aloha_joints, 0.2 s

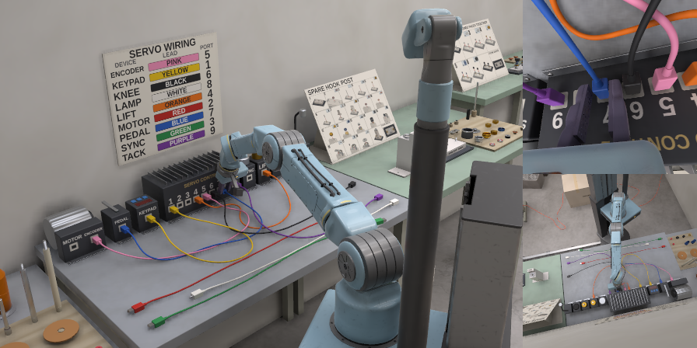R joints 43 69 5 45 -11 49 -29, 662 -499 852, 37 -19 -91, 45 89 0, 21. Torso joints 501. Base. Camera -150 1066 1705, 36 -84 -41, -93 -38 -3
[0.748, 1.202, 0.087, 0.789, -0.184, 0.856, -0.511, 0.29, 0.501, 0.000, 0.000, 0.000]

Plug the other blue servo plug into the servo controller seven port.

[0.749, 1.198, 0.087, 0.794, -0.184, 0.854, -0.511, 0.43, 0.501, 0.000, 0.000, 0.000]
